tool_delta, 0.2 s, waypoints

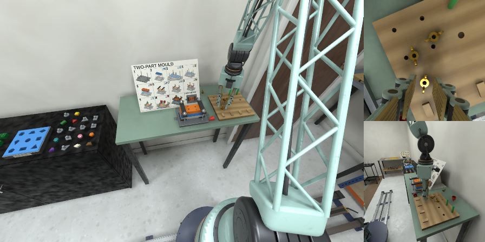R 272 665 708, 0 100 -1, 95 0 -32, 34. Camera 726, 0 76 64, 100 0 0

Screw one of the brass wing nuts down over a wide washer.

R500500515500501499500
